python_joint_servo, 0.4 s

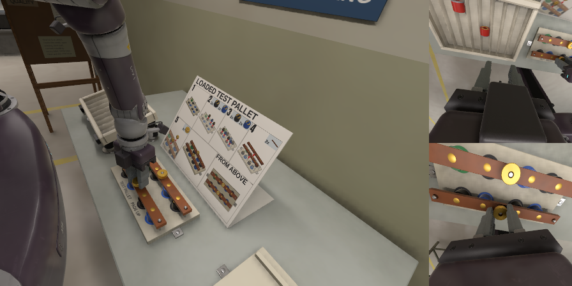R joints -53 43 36 78 0 23 -151, 306 136 70, 0 0 -100, 40 -92 0, 29. L joints 44 6 37 94 0 42 -44, 321 441 265, 1 0 -100, 0 -100 0, 40. Torso joints 853. Base. Camera 183 -302 514, 54 62 -57, 80 -59 11
right.servo_j([-0.923, 0.742, 0.636, 1.367, -0.001, 0.399, -2.633])
right.gripper.move(0.029)
left.servo_j([0.770, 0.111, 0.650, 1.640, 0.005, 0.736, -0.771])
left.gripper.move(0.040)
torso.move(0.853)
base.move(0.000, 0.000, 0.000)

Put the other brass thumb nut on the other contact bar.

right.servo_j([-0.926, 0.755, 0.632, 1.359, 0.009, 0.400, -1.677])
right.gripper.move(0.000)
left.servo_j([0.773, 0.115, 0.649, 1.636, 0.007, 0.738, -0.774])
